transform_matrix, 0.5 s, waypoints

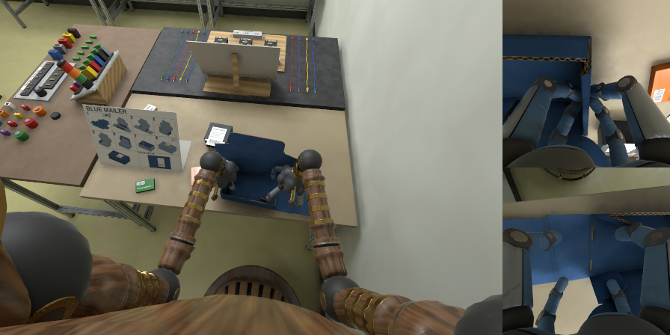R 553 -62 53, 1 21 -98, 75 65 15, 125, tips 0 -68 179, 77 1 178, 0 76 178, -68 0 179. L 581 202 38, 28 -5 -96, -64 74 -23, 10, tips 0 18 172, 14 -2 165, 3 -12 171, -15 3 172. Base. Camera 100 11 1020, 49 8 -87, 16 -99 0
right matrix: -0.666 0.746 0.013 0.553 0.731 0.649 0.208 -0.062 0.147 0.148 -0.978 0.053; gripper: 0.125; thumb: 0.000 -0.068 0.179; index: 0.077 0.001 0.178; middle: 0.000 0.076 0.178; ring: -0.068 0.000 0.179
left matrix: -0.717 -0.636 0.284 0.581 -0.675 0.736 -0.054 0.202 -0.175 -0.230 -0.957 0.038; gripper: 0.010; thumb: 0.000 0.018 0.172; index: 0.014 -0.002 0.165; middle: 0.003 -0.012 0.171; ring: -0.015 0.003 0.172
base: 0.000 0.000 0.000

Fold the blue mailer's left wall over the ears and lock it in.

right matrix: -0.666 0.746 0.013 0.553 0.731 0.650 0.208 -0.051 0.146 0.148 -0.978 0.052; gripper: 0.154; thumb: 0.000 -0.082 0.179; index: 0.091 -0.001 0.177; middle: 0.000 0.092 0.177; ring: -0.082 0.000 0.179
left matrix: -0.716 -0.638 0.282 0.581 -0.676 0.735 -0.054 0.202 -0.173 -0.229 -0.958 0.036; gripper: 0.000; thumb: 0.004 0.014 0.170; index: -0.008 0.002 0.144; middle: -0.015 0.004 0.161; ring: 0.007 -0.018 0.153
